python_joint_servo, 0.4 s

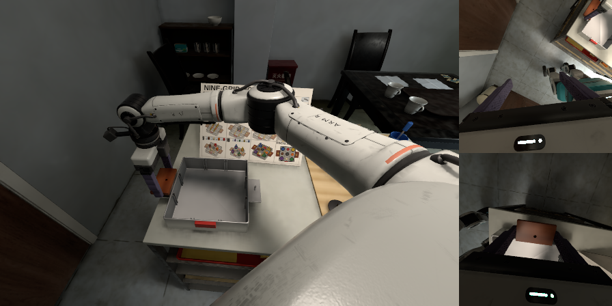R joints 82 13 -92 61 -95 83 -4, 563 -78 86, 0 0 -100, 80 -60 0, 99. L joints -1 130 40 100 -40 111 -144, 301 322 497, 0 0 -100, 0 -100 0, 128. Torso joints 402. Base. Head -34 45. Camera 137 -46 574, 59 -40 -70, -57 -82 0
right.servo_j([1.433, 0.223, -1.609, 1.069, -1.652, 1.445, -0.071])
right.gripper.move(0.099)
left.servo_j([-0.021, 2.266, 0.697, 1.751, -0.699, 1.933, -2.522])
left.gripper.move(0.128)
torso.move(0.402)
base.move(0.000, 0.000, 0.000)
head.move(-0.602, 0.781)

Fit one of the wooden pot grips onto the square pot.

right.servo_j([1.417, 0.217, -1.615, 1.057, -1.661, 1.428, -0.076])
right.gripper.move(0.086)
head.move(-0.600, 0.780)
